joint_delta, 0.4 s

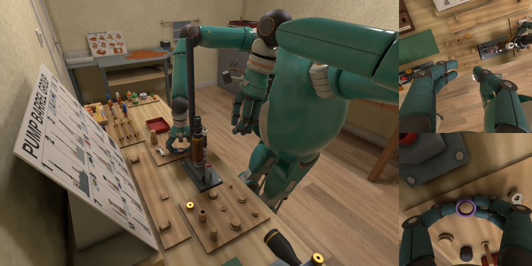R joints 111 24 -128 89 -72 37 -101, 452 -46 14, 4 1 -100, 100 -8 4, 27, tips 0 -23 128, 12 21 130, -12 21 130. L joints 75 99 -37 137 -74 89 -33, 336 286 332, 26 -2 -97, -8 -100 0, 28, tips 0 23 146, 12 -22 146, -12 -23 146. Torso joints 475. Base. Camera 542 733 617, -19 -82 -54, -97 23 -1

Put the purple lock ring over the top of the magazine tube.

R513512507513506510496485t500506497i500495498m500495498 L500500500500500500500501t500500500i500501500m500500500 B500500500
